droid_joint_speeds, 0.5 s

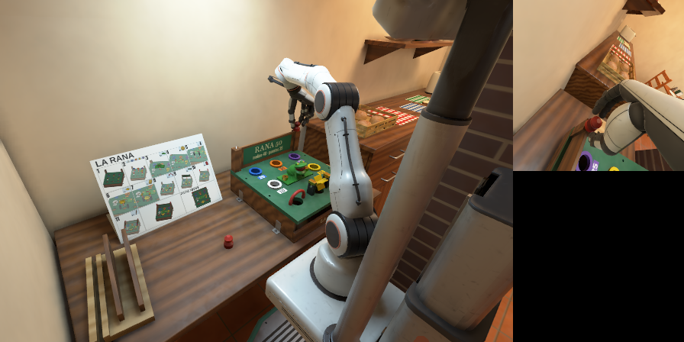R joints 26 31 64 -59 84 48, 649 -412 259, 0 0 -100, -1 -100 0, 43, tips 17 34 176, 34 97 177, 10 100 178, -14 58 84, -31 57 76. Torso joints 386. Base. Camera -142 527 705, 64 -56 -52, -63 -77 5

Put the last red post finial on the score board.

[-0.06, -0.17, 0.08, -0.03, 0.11, -0.07, 0.65, 0.003, 0.004, 0.000, 0.000, -0.004, 0.002, 0.000, 0.000, 0.000, 0.000, 0.001, 0.009, 0.001, 0.000, 0.009, 0.000, 0.000, 0.000, 0.000]
